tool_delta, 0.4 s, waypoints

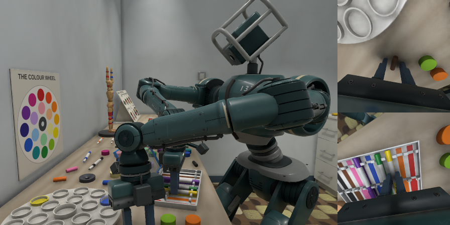R 21 310 623, 1 100 0, -20 0 -98, 11. L -58 318 427, 8 98 -16, 89 0 46, 34. Base. Camera 331, 0 13 99, 100 -1 0

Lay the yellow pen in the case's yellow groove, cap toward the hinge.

R500500500500500500515 L500500500499500500466 B500500500
